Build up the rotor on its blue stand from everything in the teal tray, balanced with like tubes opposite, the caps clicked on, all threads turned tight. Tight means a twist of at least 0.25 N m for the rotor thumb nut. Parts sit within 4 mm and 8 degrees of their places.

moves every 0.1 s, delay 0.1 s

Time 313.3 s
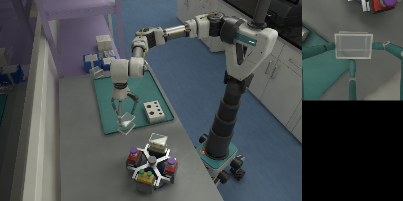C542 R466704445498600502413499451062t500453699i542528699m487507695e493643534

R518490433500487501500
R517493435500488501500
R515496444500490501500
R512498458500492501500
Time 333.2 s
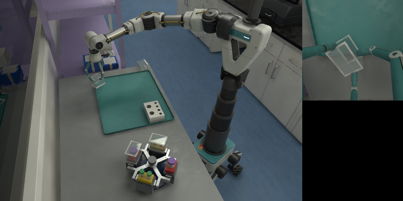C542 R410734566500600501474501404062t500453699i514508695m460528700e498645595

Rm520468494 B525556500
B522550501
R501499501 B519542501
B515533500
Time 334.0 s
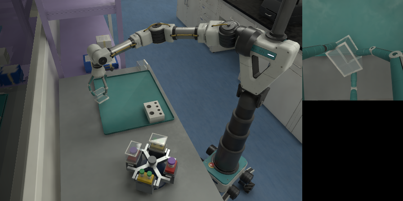C542 R422735530500600501474501403062t500453699i514508695m459528700e509645558

hold
hold
hold
hold
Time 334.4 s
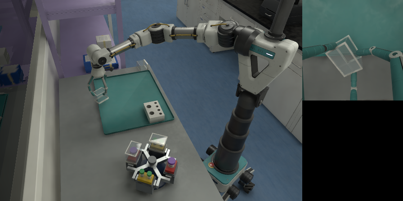C542 R421736531500600500474500403062t500453699i514508695m459528700e509645558

hold
hold
hold
hold
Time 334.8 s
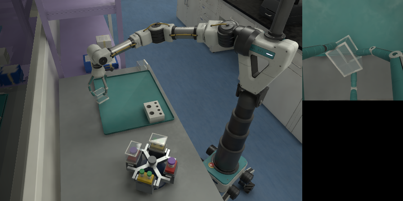C542 R421735530500600501474500403062t500453699i514508695m459528700e509645558

R512493488500499501500
R522487475501498502500
R533481462501496502500
R539478455501495503500
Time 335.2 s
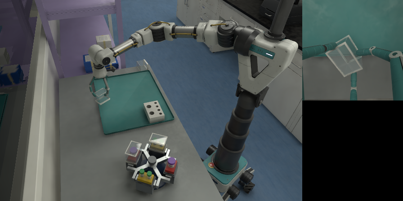C542 R425733525498600501475501403062t500453699i514508695m458528700e510644561

R542477450501495503500
R543476449501495503500
R543476449501495502500
R542476450502495502500
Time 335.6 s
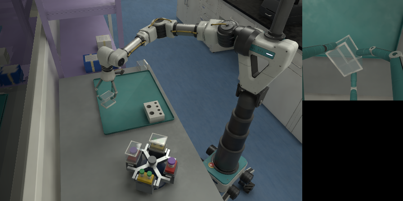C542 R439725509494600503481501402062t500453699i514508695m458528700e513642567

R542476449502495502500e495498491
R542476449501495502500e494497489
R542475449501494502500
R542476450501494503500
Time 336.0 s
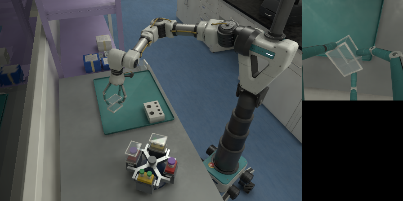C542 R453717491491599504487503401062t500453699i514508695m458528700e512641565

R542476449501495503500
R542476449501495503500
R542476449502495502500
R542476450502495502500e488501466
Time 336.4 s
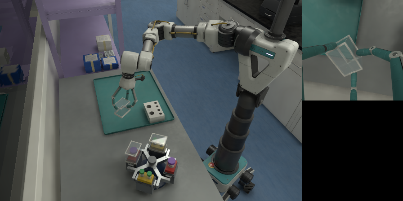C542 R467709474487599505493504400062t500453699i514508695m458528700e509642558

R543477450502495502500e488499462
R543477450501495503500
R543478449501495503500
R543481448501495503500e491498452
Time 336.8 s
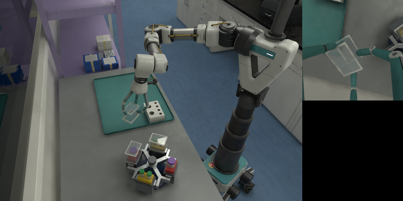C542 R481702457483598506499506400062t500453699i514508695m458528700e504642544

R543485447502495503500e492488449
R544490447502495503500e494478446
R545494447502495502500e496471447
R545497447502495502500e500474444
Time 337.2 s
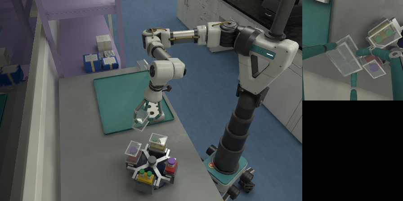C542 R495697438479598507505508400062t500453699i514508695m458528700e501639526

R544499448502495502500e504476442
R544498447502494503500e508479441
R544499447502495503500e513484439
R545499447502495503500e517490438
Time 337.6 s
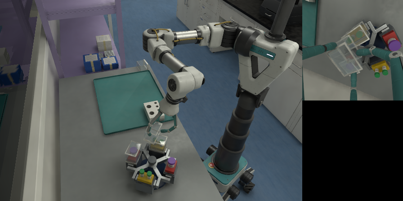C542 R510697420476597509511512401062t500453699i514508695m458528700e502629504

R544500447501495503500
R543504450502495503500e523486443
R536505458501496502500e522488453
R528503467501497502500
